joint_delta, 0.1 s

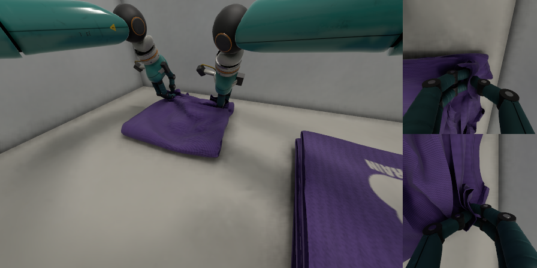R joints 78 17 -67 63 39 -68 77, 641 17 50, 56 2 -83, 81 -18 55, 0, tips 0 -5 142, 12 6 144, -12 4 144. L joints 63 39 -43 65 -125 63 19, 677 217 51, 47 -14 -87, 86 -17 49, 0, tips 0 8 143, 12 -8 145, -12 -9 145. Torso joints 480. Base. Head 10 38. Camera 193 15 247, 78 14 -62, 17 -99 0

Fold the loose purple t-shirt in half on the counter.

R502499501495501502497505t500491503i500507502m500509503 L503498500493501499496500t500501500i500499501m500499501 B500500500
